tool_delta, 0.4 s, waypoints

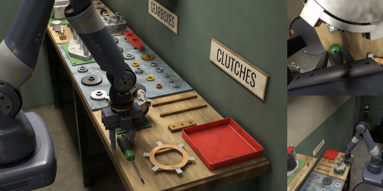R -62 699 906, -1 100 -1, 93 1 37, 46. Base. Camera 715, 0 51 86, 100 0 0

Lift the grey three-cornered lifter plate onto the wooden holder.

R499499485500501500500 B500500500
